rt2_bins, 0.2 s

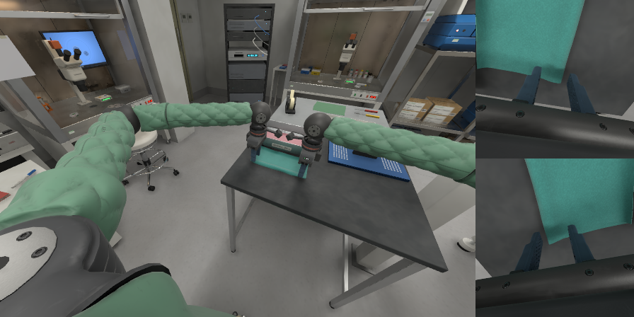R 696 17 796, 0 0 -100, 100 -3 0, 40. L 702 227 796, 0 0 -100, -100 3 0, 41. Base. Camera 139 40 1272, 69 34 -64, 44 -90 0

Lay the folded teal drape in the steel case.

0 129 126 117 128 128 128 162 128 127 117 128 128 130 161 128 128 128
